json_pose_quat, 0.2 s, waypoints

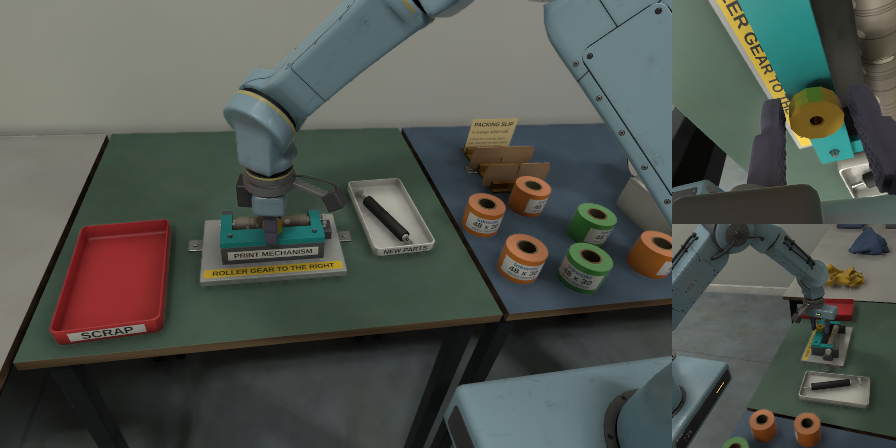R 433 409 74, 0 0 -100, 98 -19 0, 38. Camera -63 432 510, 75 -18 -64, -18 -98 7
{"arm": {"position": [0.433, 0.409, 0.074], "rotation": [0.001, 0.770, 0.638, 0.000], "gripper": 0.038}}

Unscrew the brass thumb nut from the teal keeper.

{"arm": {"position": [0.444, 0.424, 0.074], "rotation": [0.000, 0.979, 0.204, -0.001]}}
